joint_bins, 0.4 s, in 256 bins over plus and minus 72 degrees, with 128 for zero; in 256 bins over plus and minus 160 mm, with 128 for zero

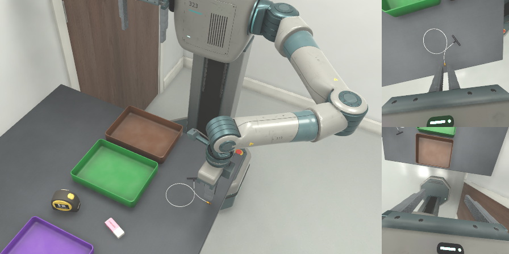R joints 114 35 -68 135 -50 100 -73, 333 -141 295, 0 0 -100, 0 -100 0, 128. L joints 89 42 -88 95 90 -91 -42, 642 253 58, -1 0 -100, -100 9 1, 14. Torso joints 651. Camera 1200 375 934, -64 -24 -73, -42 91 7

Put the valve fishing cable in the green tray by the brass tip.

128 128 128 128 128 128 128 255 127 128 128 128 128 128 128 27 128
